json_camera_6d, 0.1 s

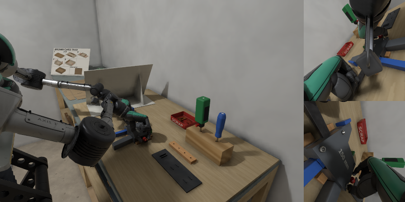R -33 165 785, 34 92 -18, 85 -21 49, 15, tips 15 26 125, 15 68 126, 6 44 74, -10 40 66, -22 39 60. L -132 99 937, 26 89 36, -96 20 20, 0, tips 21 -44 80, 18 -42 121, 7 -43 74, -10 -40 66, -23 -38 59. Base. Camera 508, 0 -92 -40
{"right": {"position": [-0.033, 0.165, 0.785], "rotation": [-0.413, 0.316, 0.854, 0.847, -0.213, 0.488], "gripper": 0.015, "thumb": [0.015, 0.026, 0.125], "index": [0.015, 0.068, 0.126], "middle": [0.006, 0.044, 0.074], "ring": [-0.010, 0.040, 0.066], "little": [-0.022, 0.039, 0.060]}, "left": {"position": [-0.132, 0.099, 0.937], "rotation": [-0.104, 0.401, -0.910, -0.959, 0.201, 0.198], "gripper": 0.000, "thumb": [0.021, -0.044, 0.080], "index": [0.018, -0.042, 0.121], "middle": [0.007, -0.043, 0.074], "ring": [-0.010, -0.040, 0.066], "little": [-0.023, -0.038, 0.059]}, "base": [0.000, 0.000, 0.000]}

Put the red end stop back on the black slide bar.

{"right": {"position": [-0.033, 0.165, 0.786], "rotation": [-0.412, 0.316, 0.854, 0.847, -0.213, 0.488], "gripper": 0.007, "thumb": [0.015, 0.031, 0.124], "index": [0.015, 0.061, 0.126], "middle": [0.006, 0.044, 0.073], "ring": [-0.010, 0.041, 0.065], "little": [-0.022, 0.039, 0.060]}, "left": {"position": [-0.131, 0.099, 0.937], "rotation": [-0.104, 0.401, -0.910, -0.959, 0.201, 0.198], "gripper": 0.000, "thumb": [0.021, -0.044, 0.081], "index": [0.017, -0.042, 0.122], "middle": [0.007, -0.043, 0.074], "ring": [-0.010, -0.040, 0.066], "little": [-0.023, -0.038, 0.059]}, "base": [0.000, 0.000, 0.000]}
